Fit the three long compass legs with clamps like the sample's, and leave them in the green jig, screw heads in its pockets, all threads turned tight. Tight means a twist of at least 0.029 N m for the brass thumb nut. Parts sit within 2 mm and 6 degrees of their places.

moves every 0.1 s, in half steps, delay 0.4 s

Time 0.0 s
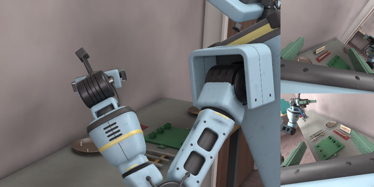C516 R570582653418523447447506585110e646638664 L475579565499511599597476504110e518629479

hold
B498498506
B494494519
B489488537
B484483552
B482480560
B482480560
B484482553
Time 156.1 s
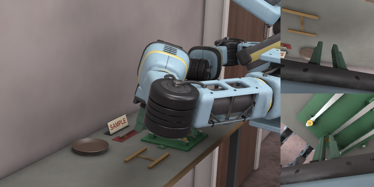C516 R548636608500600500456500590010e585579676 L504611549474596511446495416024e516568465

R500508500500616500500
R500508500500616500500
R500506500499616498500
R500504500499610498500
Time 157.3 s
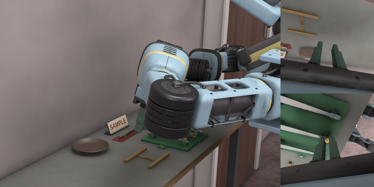C516 R548636608500600500600500499010e586586675 L504611549474596511446495416024e516569465

R500498500500474500500e500486503
R500496500500428500500
R500496500500396500500
R500498500500386500500
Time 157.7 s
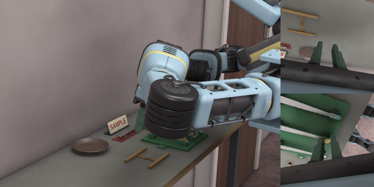C516 R548637608500600500600500499016e586586675 L504611549474596511446495416024e516569465

R500498500500386500500
R500500500500384500500
R500500500500386500500
R500500500500384500500e500482503
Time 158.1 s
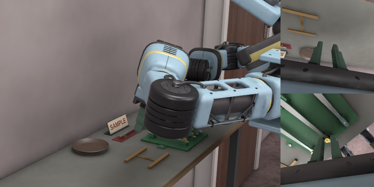C516 R548636608500600500585500552016e586583675 L504611549474596511446495416024e516568465

R500500500500386500500
R500500500500384500500
R500500500500386500500
R500500500500386500500
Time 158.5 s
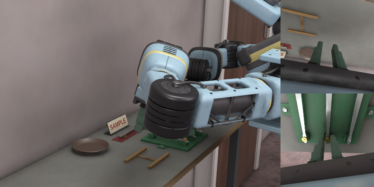C516 R548636608500600500516500599016e586581676 L504611549474596511446495416024e516568465

R500500500500384500500
R500500500500384500500
R500500500500384500500
R500500500502384499500e498488497
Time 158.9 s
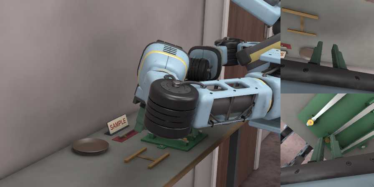C516 R548636608500600500436500577016e585579676 L504611549474596511446495416024e516568465

R500500500502384499500
R499500498500386500500
R500500500499386498500
R500500500500384500500
